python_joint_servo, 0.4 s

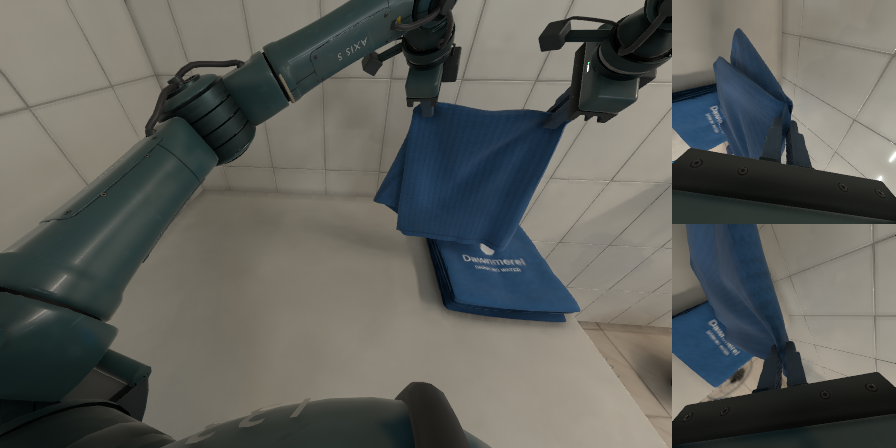R joints 124 34 -108 78 -91 67 -44, 645 -200 1213, 66 2 -75, 75 0 66, 8. L joints 102 10 -71 65 -115 82 -41, 648 10 1213, 64 -17 -75, 76 -2 65, 8. Torso joints 402. Base. Head 18 40. Camera 110 26 1339, 73 24 -64, 31 -95 0
right.servo_j([2.158, 0.597, -1.878, 1.369, -1.590, 1.164, -0.776])
right.gripper.move(0.008)
left.servo_j([1.776, 0.175, -1.233, 1.130, -2.000, 1.433, -0.722])
left.gripper.move(0.008)
torso.move(0.402)
base.move(0.000, 0.000, 0.000)
head.move(0.313, 0.699)

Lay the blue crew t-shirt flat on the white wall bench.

right.servo_j([2.175, 0.458, -1.860, 1.328, -1.528, 1.303, -0.610])
left.servo_j([1.778, 0.256, -1.193, 1.082, -1.877, 1.492, -0.932])
head.move(0.311, 0.700)
